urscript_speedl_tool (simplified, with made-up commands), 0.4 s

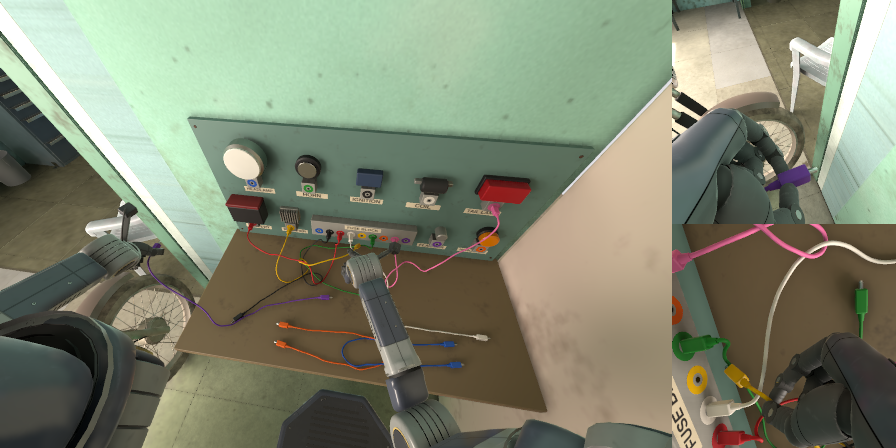R 43 656 431, -36 37 86, 36 90 -24, 0, tips 22 41 124, 22 53 122, 6 43 74, -9 40 66, -21 39 60. L -515 579 389, 16 85 50, 98 -10 -15, 2, tips 19 -33 108, 19 -56 109, 7 -45 63, -10 -44 55, -22 -42 50. Base. Camera 757, 0 76 65, 100 0 0

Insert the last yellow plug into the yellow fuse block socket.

right: speedl(in_tool([-0.003, -0.020, -0.012, 0.00, 0.00, 0.00]), a=5)
right: rq_move(255)
right: set_thumb([0.000, 0.000, 0.000])
right: set_index([0.000, 0.000, 0.000])
right: set_middle([0.000, 0.000, 0.000])
right: set_ring([0.000, 0.000, 0.000])
right: set_little([0.000, 0.000, 0.000])
left: speedl(in_tool([0.000, 0.000, 0.000, 0.00, 0.00, 0.00]), a=5)
left: rq_move(255)
left: set_thumb([0.000, 0.000, 0.000])
left: set_index([0.000, 0.000, 0.000])
left: set_middle([0.000, 0.000, 0.000])
left: set_ring([0.000, 0.000, 0.000])
left: set_little([0.000, 0.000, 0.000])
set_base([0.000, 0.000, 0.000])
